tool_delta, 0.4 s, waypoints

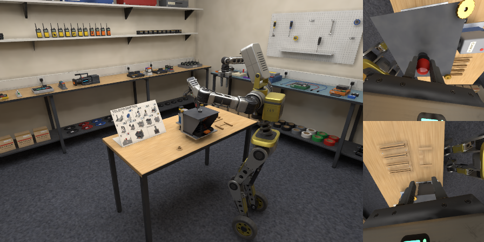R 367 486 1910, 0 100 0, 72 0 -69, 42. L 122 596 1698, 24 97 8, -34 1 94, 30. Base. Camera 874, 0 39 92, 100 1 0

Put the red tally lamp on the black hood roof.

R500500500500500500500 L479500509500501498470 B500500500
